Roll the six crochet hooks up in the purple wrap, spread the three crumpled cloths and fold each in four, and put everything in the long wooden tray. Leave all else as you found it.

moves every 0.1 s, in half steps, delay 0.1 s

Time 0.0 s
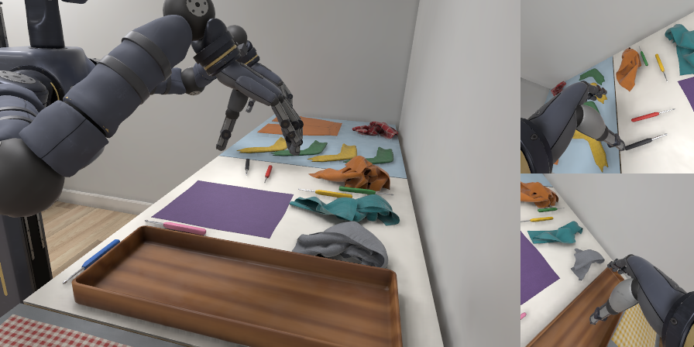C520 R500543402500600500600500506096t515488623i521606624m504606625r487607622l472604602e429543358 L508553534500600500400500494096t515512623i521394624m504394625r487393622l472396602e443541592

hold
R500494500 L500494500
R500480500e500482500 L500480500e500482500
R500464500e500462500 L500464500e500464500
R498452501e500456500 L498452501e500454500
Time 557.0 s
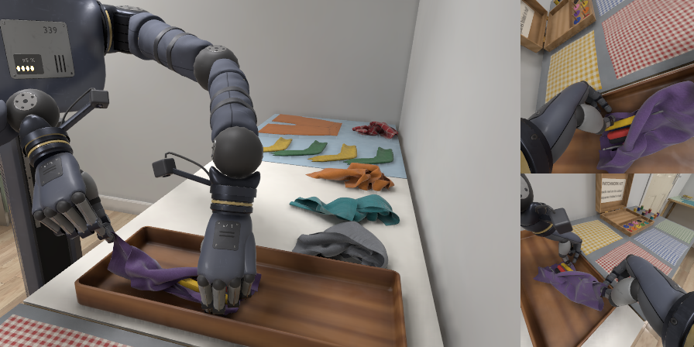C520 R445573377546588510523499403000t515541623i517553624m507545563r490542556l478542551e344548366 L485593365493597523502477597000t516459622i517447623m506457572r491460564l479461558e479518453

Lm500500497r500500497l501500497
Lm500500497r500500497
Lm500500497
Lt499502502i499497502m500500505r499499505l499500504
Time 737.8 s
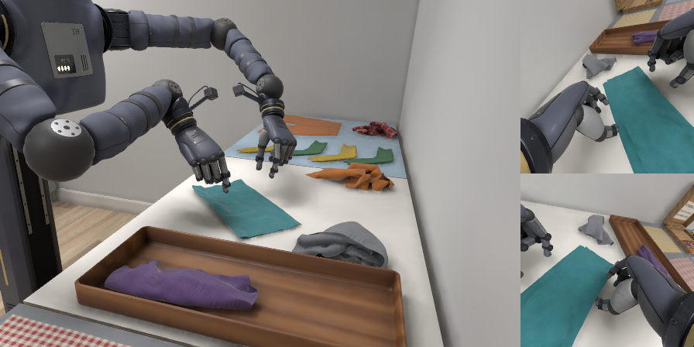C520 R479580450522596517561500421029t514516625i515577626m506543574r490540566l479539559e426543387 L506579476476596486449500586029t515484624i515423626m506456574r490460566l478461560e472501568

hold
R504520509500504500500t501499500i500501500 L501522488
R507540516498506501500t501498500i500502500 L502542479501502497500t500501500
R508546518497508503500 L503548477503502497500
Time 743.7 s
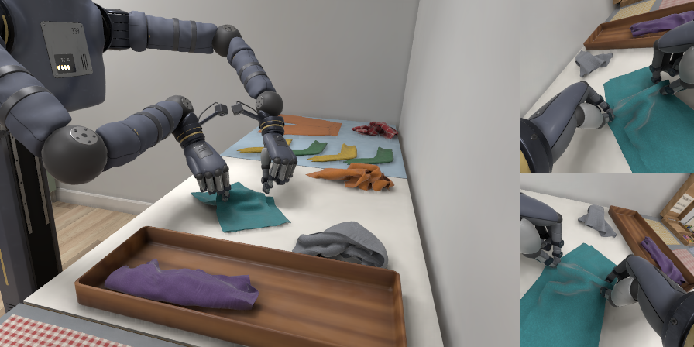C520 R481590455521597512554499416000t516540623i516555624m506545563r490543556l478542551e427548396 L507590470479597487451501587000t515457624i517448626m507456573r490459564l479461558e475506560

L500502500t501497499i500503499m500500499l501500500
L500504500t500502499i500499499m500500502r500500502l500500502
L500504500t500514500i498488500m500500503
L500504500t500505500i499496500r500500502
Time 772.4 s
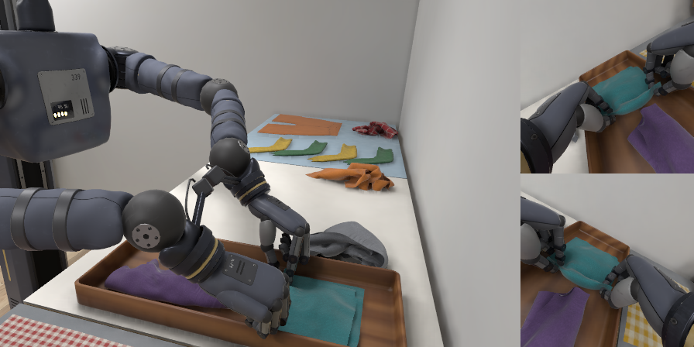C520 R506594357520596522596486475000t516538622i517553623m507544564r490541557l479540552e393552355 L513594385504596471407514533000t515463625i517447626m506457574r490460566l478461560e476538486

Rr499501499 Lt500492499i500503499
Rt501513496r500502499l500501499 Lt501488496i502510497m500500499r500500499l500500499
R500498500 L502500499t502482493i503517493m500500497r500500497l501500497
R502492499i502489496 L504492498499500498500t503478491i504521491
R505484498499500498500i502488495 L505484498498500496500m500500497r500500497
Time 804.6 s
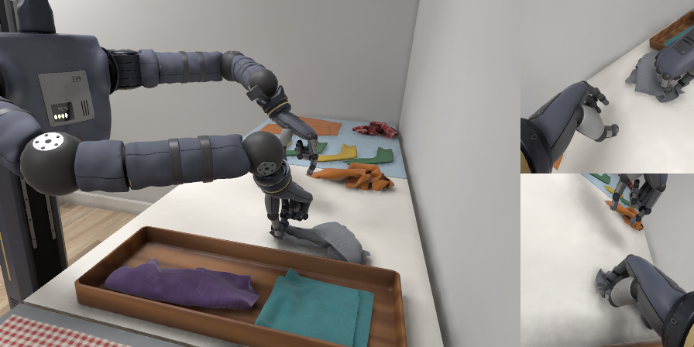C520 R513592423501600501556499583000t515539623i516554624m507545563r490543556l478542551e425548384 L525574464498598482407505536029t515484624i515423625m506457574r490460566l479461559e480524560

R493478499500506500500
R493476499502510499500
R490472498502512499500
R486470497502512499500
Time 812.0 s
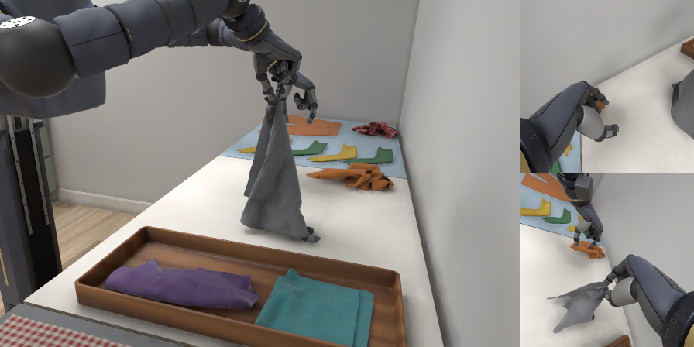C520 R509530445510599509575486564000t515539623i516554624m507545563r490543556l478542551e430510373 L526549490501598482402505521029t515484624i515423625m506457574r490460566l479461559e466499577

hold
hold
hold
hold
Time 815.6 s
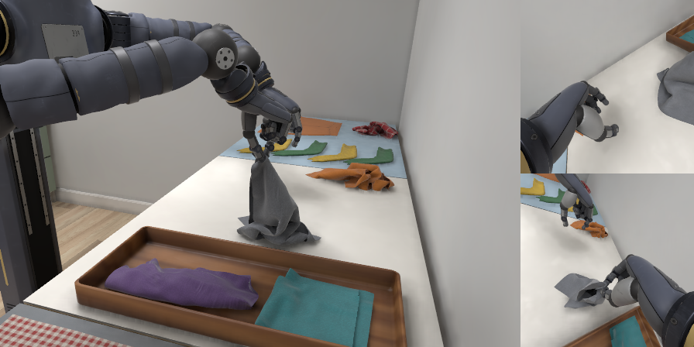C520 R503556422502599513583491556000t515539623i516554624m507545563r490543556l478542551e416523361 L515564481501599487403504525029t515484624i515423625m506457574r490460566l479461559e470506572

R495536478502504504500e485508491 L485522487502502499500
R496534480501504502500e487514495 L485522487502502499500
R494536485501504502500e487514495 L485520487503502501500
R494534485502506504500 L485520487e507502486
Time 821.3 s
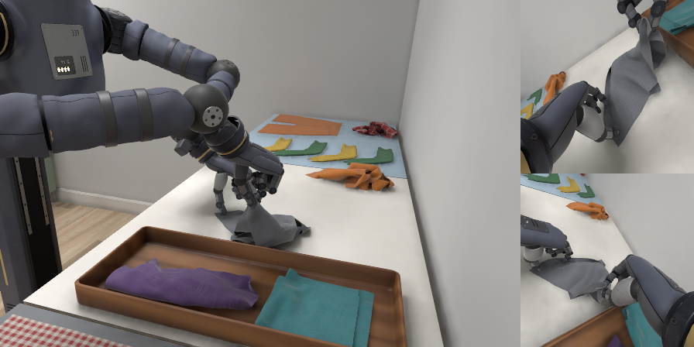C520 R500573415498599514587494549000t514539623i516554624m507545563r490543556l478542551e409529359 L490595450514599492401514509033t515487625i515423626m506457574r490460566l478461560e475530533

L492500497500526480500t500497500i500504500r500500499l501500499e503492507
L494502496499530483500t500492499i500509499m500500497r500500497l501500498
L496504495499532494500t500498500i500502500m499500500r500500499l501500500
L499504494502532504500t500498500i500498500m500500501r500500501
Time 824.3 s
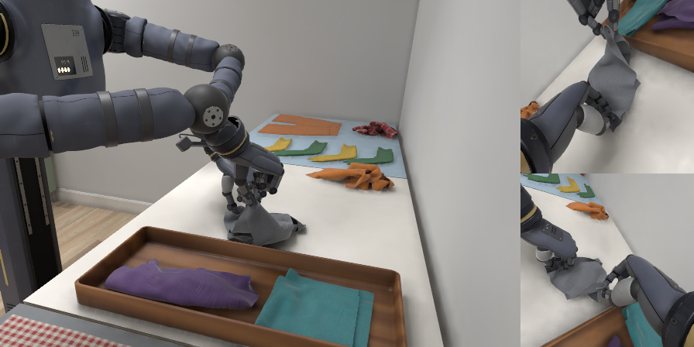C520 R500573415498599514587494549000t514539623i516554624m507545563r490543556l478542551e409529359 L492597446500600496412502548000t516462622i517445623m507457564r491459557l479460552e478519535

L505500498t501491497i501508497m500499499l500499499
L507502497t501489497i502509497m500499499r499498499
L507502497i502510496
L505502498
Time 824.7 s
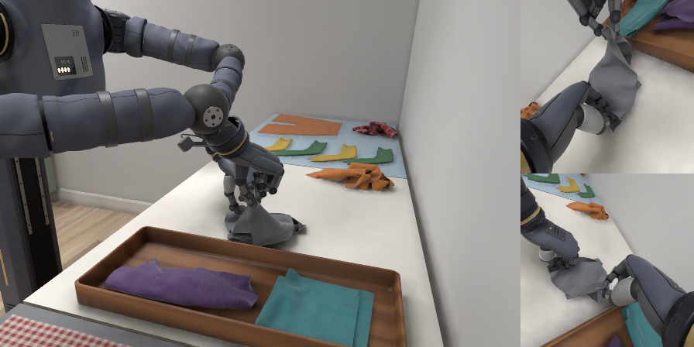C520 R500573415498599514587494549000t514539623i516554624m507545563r490543556l478542551e409529359 L493597445500600496412502548000t516461622i517446623m507455563r490458556l478458551e478519534

L504502498t500489496i501511496
Lt501489496
L502502499
Lt501488496
hold
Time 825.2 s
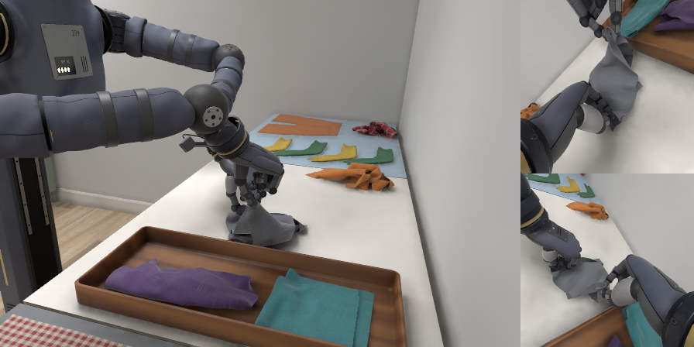C520 R500573415498599514587494549000t514539623i516554624m507545563r490543556l478542551e409529359 L494597445500600496412502548000t516461623i517446624m507455562r490457556l478458551e478519534

Li502512496
hold
L501500502t501487495
L501494502t501486495i502512495
R500498500 L501488502500502500500e503486501
L501480502e503482503
R500496500 L501476502i502513495e503482507
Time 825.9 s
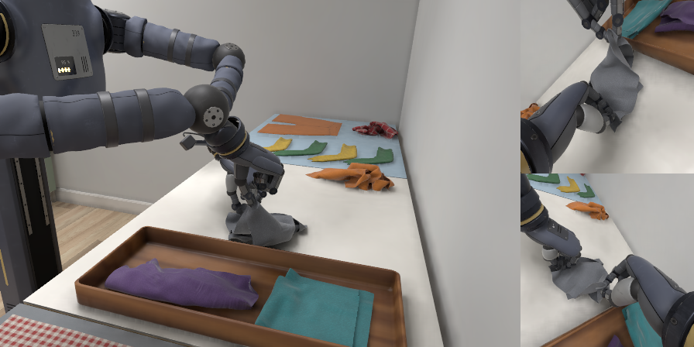C520 R500573415498599514587494549000t514539623i516554624m507545563r490543556l478542551e409529359 L494595445500600496413502548000t516461623i517447624m507455562r490457556l478458551e479517535

R501496502 L503472503500502500500e503480507
R502494504 L505468507
R500492504 L507464512500504500500t501485495
R499488507499500498500 L511458519499506498500
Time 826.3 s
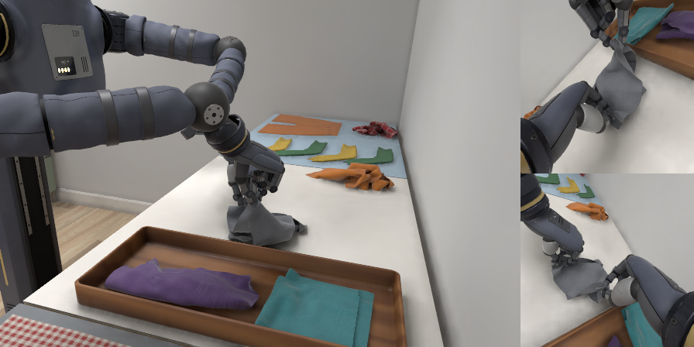C520 R500572415498599514587494549000t514539623i516554624m507545563r490543556l478542551e410528359 L495589446500600496413502549000t516462623i517447624m507455562r490457556l478458551e479512538

R499484512 L515454528499506498500
R500480515497500499500 L521448537499506498500t501485494i502514494
R502476519497500499500 L523444542497506499500e494456551
R503474521499500498500 L524444544497506499500
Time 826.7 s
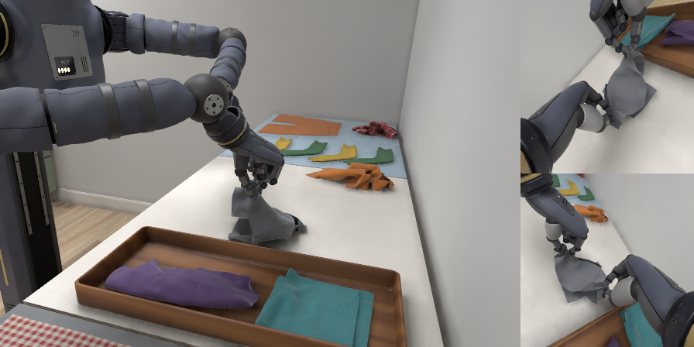C520 R500568418499599513587494549000t514539623i516554624m507545563r490543556l478542551e411527359 L499578453501600495416504553000t516461624i516447624m507455562r490457556l478458551e479504548

R501474522498500496500 L522444545499506498500
R502478519 L519454538
R500488511 L511476519500502500500
R501496502 L504494505
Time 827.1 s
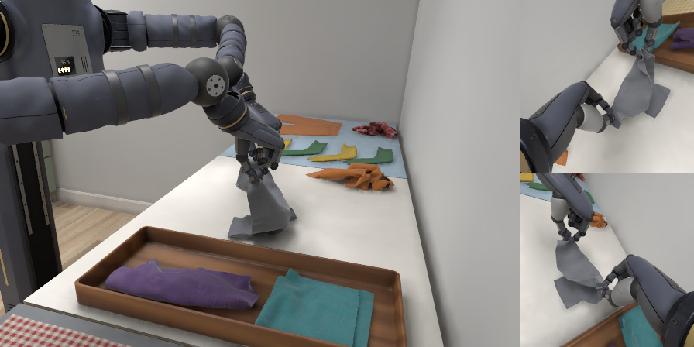C520 R501563422501599512587493549000t514539623i516554624m507545563r490543556l478542551e413525360 L503567462502600494417505556000t516461624i516447624m507455562r490457556l478458551e476499557

hold
hold
hold
L498500501
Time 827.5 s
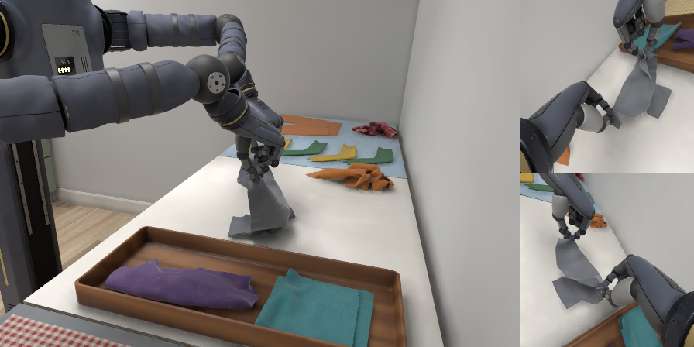C520 R501563422501599512587493549000t514539623i516554624m507545563r490543556l478542551e413525360 L503567461502600494418505557000t516461624i516447624m507455562r490457556l478458551e476499557

hold
hold
hold
R504480518 L512476523499502498500
R506460534499500498500 L525452546498504496500
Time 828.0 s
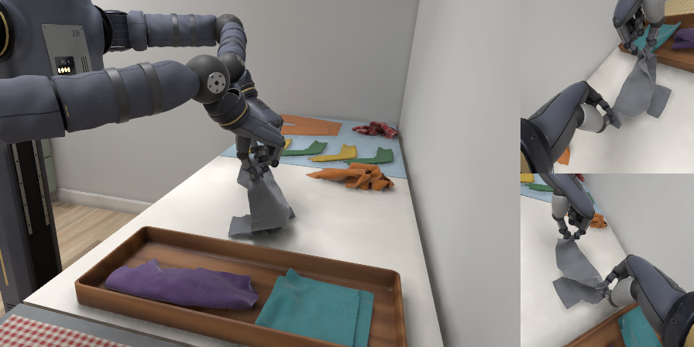C520 R501562423501599513587493549000t514539623i516554624m507545563r490543556l478542551e414525361 L504565463502600494418505557000t516461624i516447624m507455562r490457556l478458551e476498559

R507450545498498496500 L527440556
R506452543 L526444554497504499500e473470553
R505456537499498498500 L526446550499504498500e473468547
R506458533501498497500 L525450546499504498500
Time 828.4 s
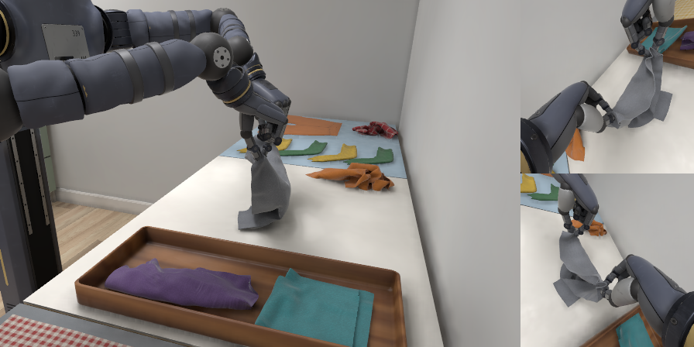C520 R503551432503599512586492551000t514539623i516554624m507545563r490543556l478542551e420521364 L510553475504600492420508559000t516461624i516447624m507455562r490457556l478458551e470491571

R506458534501498497500 L521452543499504498500
R506458534498498496500 L519452544
R506458534e522472516 L519454544499504498500
R507460530499498498500 L518458540498504496500
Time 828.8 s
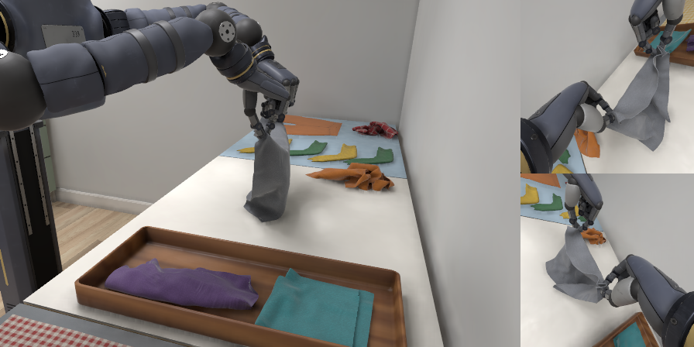C520 R504543438505599511585490552000t514539623i516554624m507545563r490543556l478542551e425516368 L514544483505600492421509561000t516461624i516447624m507455562r490457556l478458551e464488579

R506462528499498498500 L516460537497504497500
R506464528500498496500 L513460536
R505464526 L513462534499502498500
R504464524499498498500 L514464531499504498500
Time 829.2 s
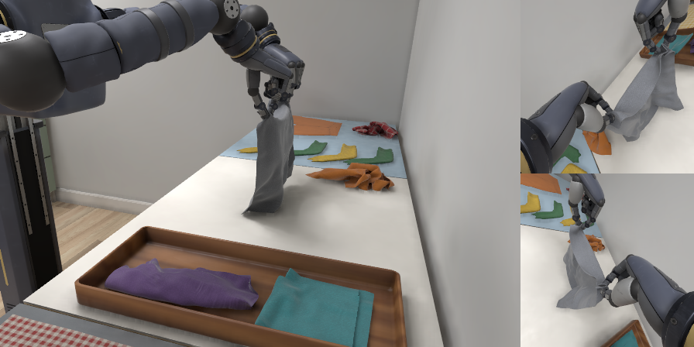C520 R505535445507599511584488553000t514539623i516554624m507545563r490543556l478542551e429512372 L518535492507599490423511563000t516461624i516447624m507455562r490457556l478458551e459487585

R504464524498498496500 L514464531499504498500
R503466523 L511468530499504498500
R504468520500498496500 L508470527
R504470520 L508472523499502498500
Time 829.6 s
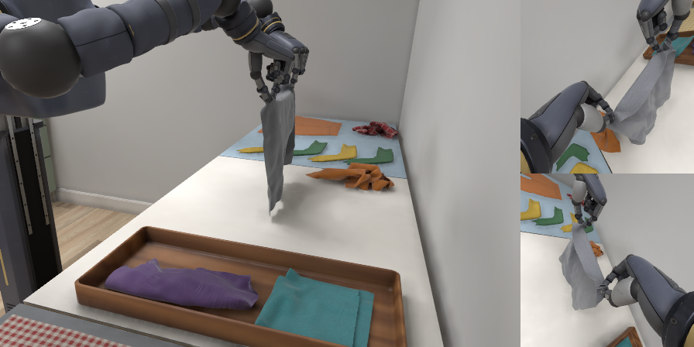C520 R506528450508599510583487554000t514539623i516554624m507545563r490543556l478542551e432508375 L520528498508599489425513565000t516461624i516447624m507455562r490457556l478458551e456487588

R501482513 L506482513499502498500
hold
L500500500
hold
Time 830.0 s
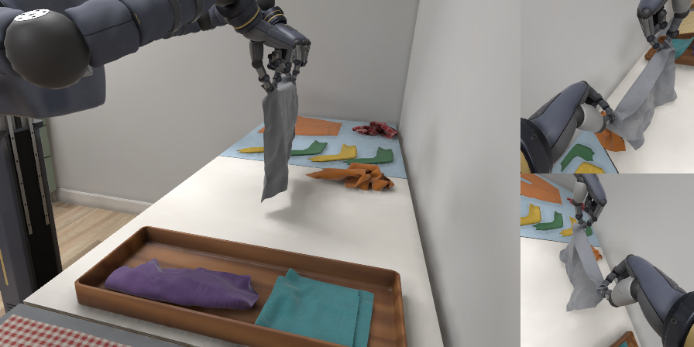C520 R507524452510599511583486554000t514539623i516554624m507545563r490543556l478542551e433507376 L521524501508599488426514566000t516461624i516447624m507455562r490457556l478458551e455487589

hold
R500500500
hold
L497500499
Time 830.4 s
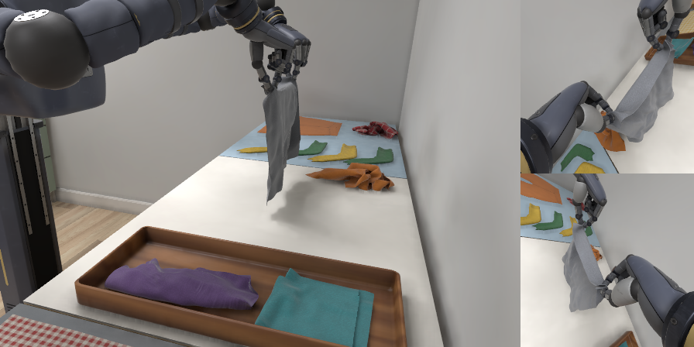C520 R507524452510599511583486554000t514539623i516554624m507545563r490543556l478542551e433507376 L521524501508599488426514566000t516461624i516447624m507455562r490457556l478458551e455487589

hold
hold
hold
hold
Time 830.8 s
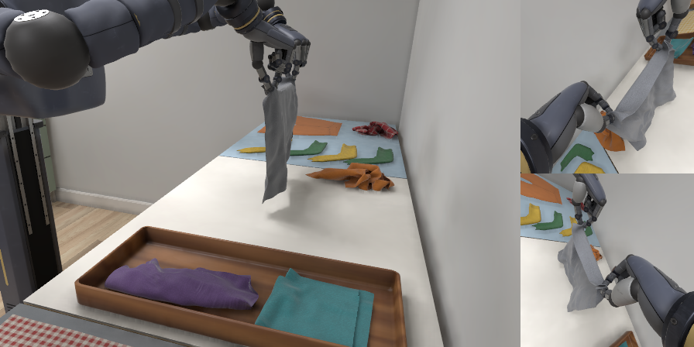C520 R507525452510599511583486554000t514539623i516554624m507545563r490543556l478542551e433507376 L521525501508599488426514566000t516461624i516447624m507455562r490457556l478458551e455487589

hold
hold
hold
hold
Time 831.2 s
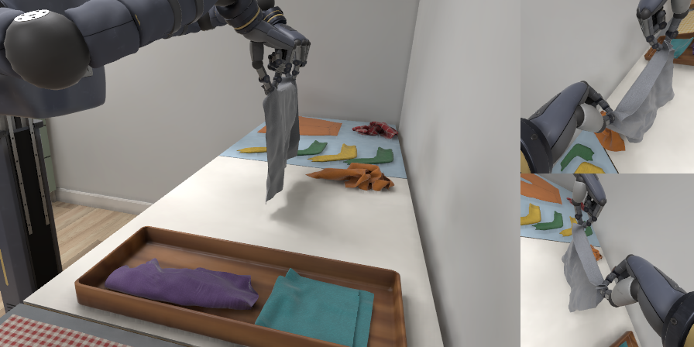C520 R507525452510599511583486554000t514539623i516554624m507545563r490543556l478542551e433507376 L521525501508599488426514566000t516461624i516447624m507455562r490457556l478458551e455487589

hold
hold
hold
hold
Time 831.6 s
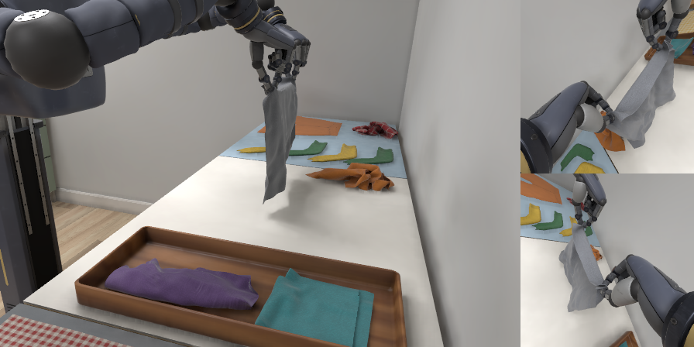C520 R507525452510599511583486554000t514539623i516554624m507545563r490543556l478542551e433507376 L521525501508599488426514566000t516461624i516447624m507455562r490457556l478458551e455487589

hold
hold
hold
hold
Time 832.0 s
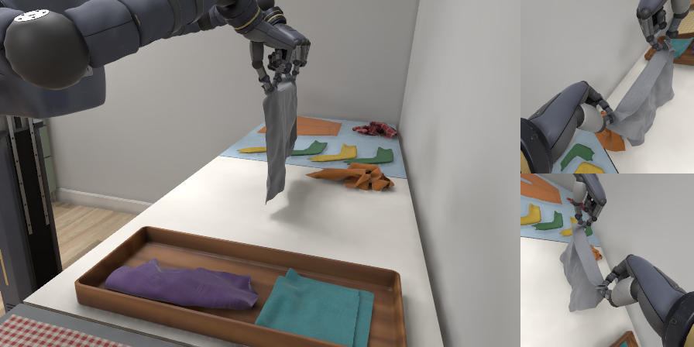C520 R507525452510599511583486554000t514539623i516554624m507545563r490543556l478542551e433507376 L521525501508599488426514566000t516461624i516447624m507455562r490457556l478458551e455487589

hold
hold
hold
hold
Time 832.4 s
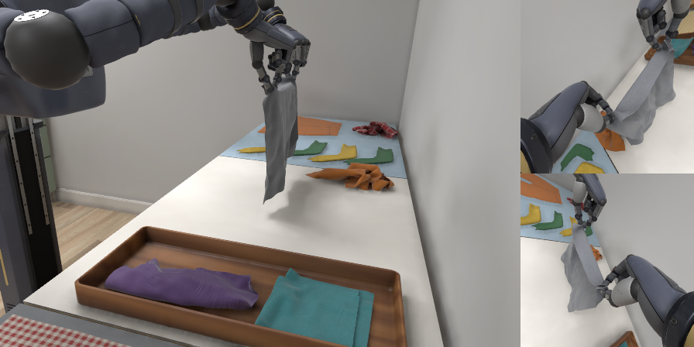C520 R507525452510599511583486554000t514539623i516554624m507545563r490543556l478542551e433507376 L521525501508599488426514566000t516461624i516447624m507455562r490457556l478458551e455487589

hold
hold
hold
hold
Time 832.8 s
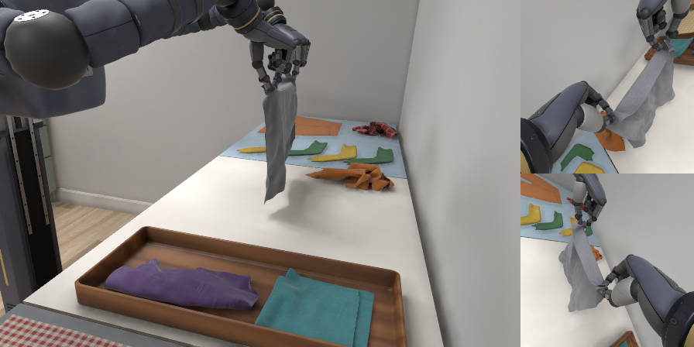C520 R507525452510599511583486554000t514539623i516554624m507545563r490543556l478542551e433507376 L521525501508599488426514566000t516461624i516447624m507455562r490457556l478458551e455487589

R537500475501498497500 L539500474497502499500e523488472
R575500452502498495500 L575500452497502497500
R585504445503498497500 L584504443498502496500
R574506450503498497500 L574506450496502495500
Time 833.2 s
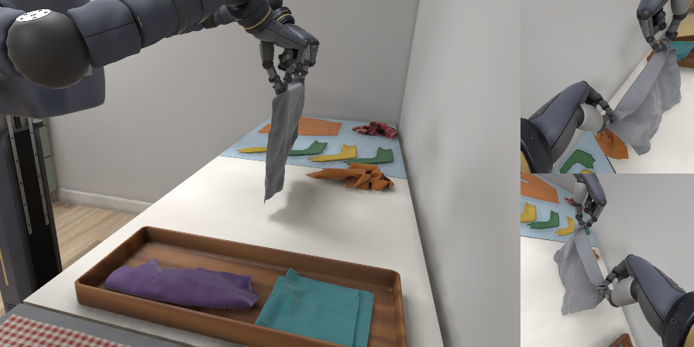C520 R517525446511599512582484555000t514539623i516554624m507545563r490543556l478542551e435508379 L531524494509599487427516566000t516461624i516447624m507455562r490457556l478458551e463486579

R557502460504498494500 L557504462
R543500468 L543502468496500495500
R533502475502500495500 L532502473495502493500
R527506477504498494500 L525506478495502493500
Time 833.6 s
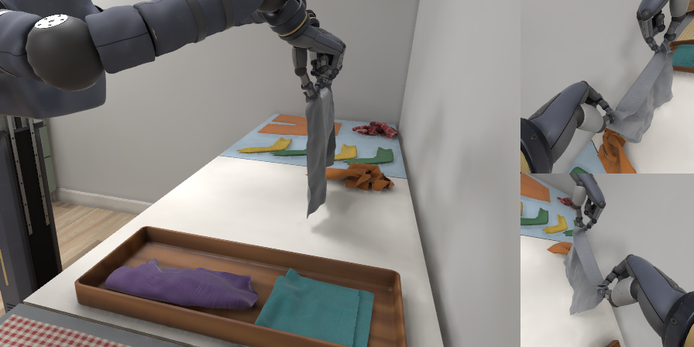C520 R530525437514598514580480556000t515539623i516554624m507545563r490543556l478542551e437508383 L544526485512598483428520567000t516461624i516447624m507455562r490457556l478458551e469487570

R517508484504498494500 L518508486496502495500e506502489
R508510492502500495500e494504492 L508510492498502495500
R493520499499500498500 L494518501499500498500
R480530504498500501500 L481532506501500502500t501485494
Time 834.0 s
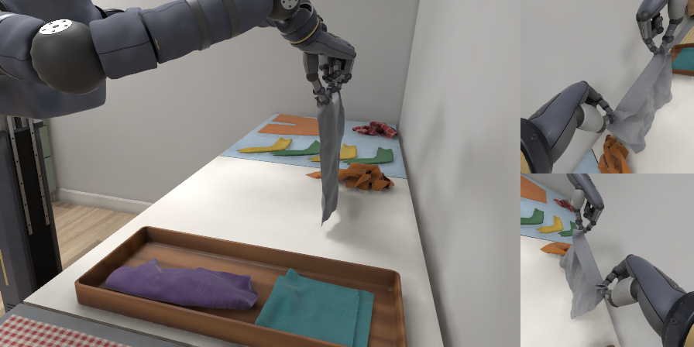C520 R532528435517597516579477556000t515539623i516554624m507545563r490543556l478542551e436510381 L546529483514597481430523567000t516461624i516447624m507455562r490457556l478458551e470488569

R469546509497500503500 L469544509503500503500
R462554512497500503500 L462554512503500503500
R457552512498500505500 L457554512503500503500
R454548514 L455548511502500504500e488508523
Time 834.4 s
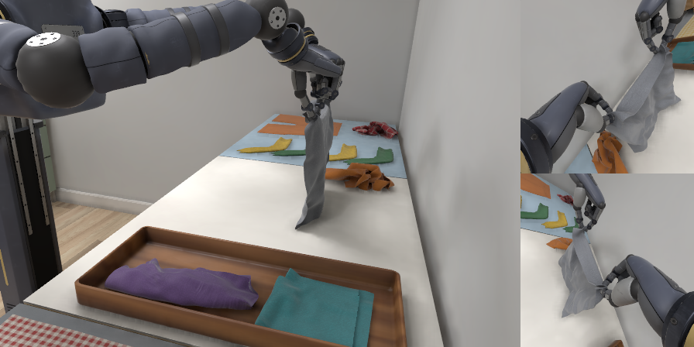C520 R524539437514598514580480557000t515539623i516554624m507545563r490543556l478542551e432516377 L538540485512598484429520567000t516461624i516447624m507455562r490457556l478458551e468492574

R453546516497500503500 L454544514502500504500e486504523
R450548515497500503500 L450546515504500505500
R448546516498500505500 L446548515504500505500
R446546517498500505500 L446546515503500503500
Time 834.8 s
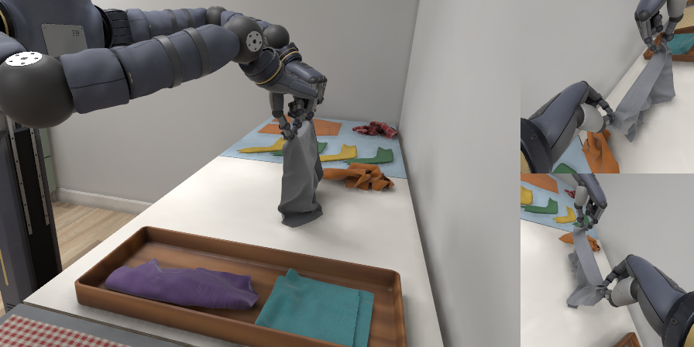C520 R515548440512598513580482557000t515539623i516554624m507545563r490543556l478542551e427522372 L529548488510598486428517568000t516461624i516447624m507455562r490457556l478458551e464493580

R444544516497500503500 L446544515503500503500
R444542516497498503500 L444542516504500505500
R444540516498498505500 L442542517504500505500
R443542519496500506500 L442542517504500505500
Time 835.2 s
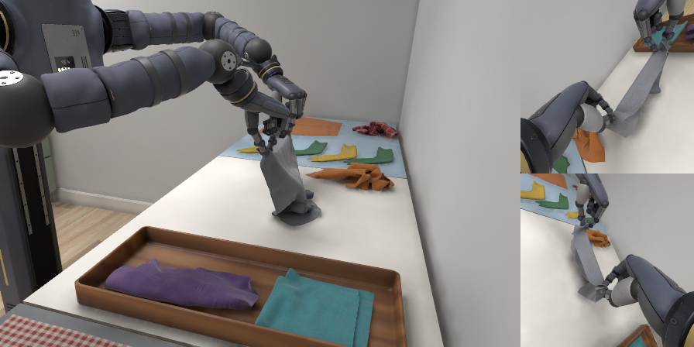C520 R502558443510599511580486558000t515539623i516554624m507545563r490543556l478542551e422527368 L516558491508599488428514568000t516461624i516447624m507455562r490457556l478458551e460497585

R441540519496500506500e482514488 L440540518504502505500e481510521
R439538520498500505500e482512488 L440538518504502505500e481510521
R438538518497500503500 L440536518504500505500e482514519
R438536518495500504500 L439536516504500505500e481514521
